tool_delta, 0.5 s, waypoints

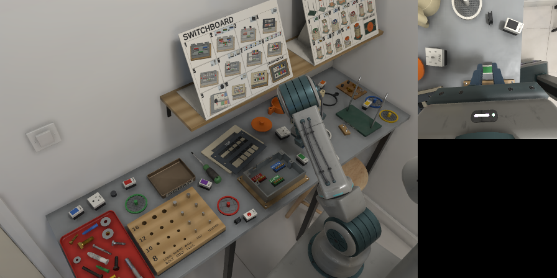R 404 1097 958, 27 94 19, 62 -2 -78, 21. Base. Camera 1182, 0 74 68, 100 0 0

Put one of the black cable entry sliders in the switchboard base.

R611518570504462495500 B500500500
